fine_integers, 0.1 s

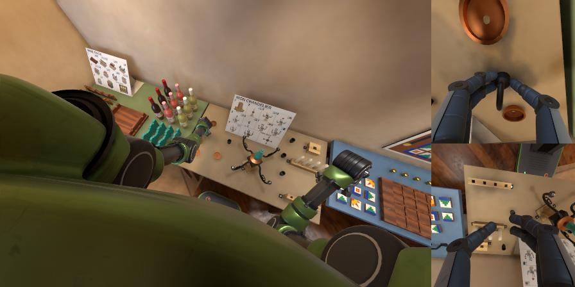R 401 -399 1141, -1 3 -100, -21 98 3, 22, tips 0 -20 146, 12 19 146, -12 19 146. L 584 311 818, 10 -12 -99, 51 86 -5, 20, tips 0 19 145, 12 -18 146, -12 -18 147. Base. Camera 89 23 1828, 39 16 -91, 38 -92 0
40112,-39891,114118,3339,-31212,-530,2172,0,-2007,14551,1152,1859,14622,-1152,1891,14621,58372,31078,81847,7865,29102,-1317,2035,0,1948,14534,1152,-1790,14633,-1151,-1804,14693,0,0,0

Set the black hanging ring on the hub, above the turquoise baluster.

40114,-39886,114122,3338,-31205,-530,2214,0,-2079,14507,1151,1870,14617,-1152,1932,14623,58403,31041,81765,7867,29109,-1334,222,0,-252,13434,1152,10,13933,-1151,-4,13893,18,-4,-1
